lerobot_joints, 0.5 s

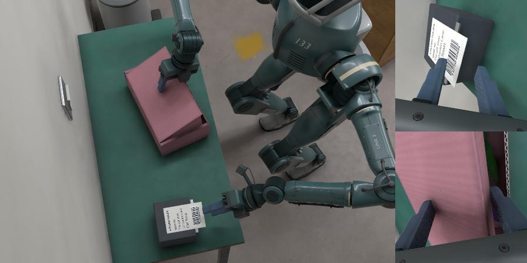R joints 111 30 -103 107 -91 78 -12, 476 -84 126, 31 0 -95, -95 1 -31, 70. L joints 107 77 -121 113 -133 24 -41, 550 321 88, 81 -26 -53, -51 16 -85, 36. Torso joints 248. Base. Camera 752 683 1648, -17 -36 -92, -89 46 -2
{"right_j1.pos": 110.7, "right_j2.pos": 29.8, "right_j3.pos": -103.2, "right_j4.pos": 107.3, "right_j5.pos": -91.5, "right_j6.pos": 77.8, "right_j7.pos": -12.2, "right_grip.pos": 63, "left_j1.pos": 106.7, "left_j2.pos": 76.9, "left_j3.pos": -121.2, "left_j4.pos": 113.4, "left_j5.pos": -133.4, "left_j6.pos": 23.6, "left_j7.pos": -41.4, "left_grip.pos": 33, "t1.pos": 248.0, "forward.pos": 0.0, "left.pos": 0.0, "turn_left.pos": 0.0}

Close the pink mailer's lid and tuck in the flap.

{"right_j1.pos": 106.4, "right_j2.pos": 26.6, "right_j3.pos": -100.7, "right_j4.pos": 94.2, "right_j5.pos": -74.6, "right_j6.pos": 86.4, "right_j7.pos": -23.6, "right_grip.pos": 74, "left_j1.pos": 104.1, "left_j2.pos": 71.6, "left_j3.pos": -119.7, "left_j4.pos": 108.2, "left_j5.pos": -134.0, "left_j6.pos": 22.2, "left_j7.pos": -39.0, "left_grip.pos": 33, "t1.pos": 247.7, "forward.pos": 0.0, "left.pos": 0.0, "turn_left.pos": 0.0}
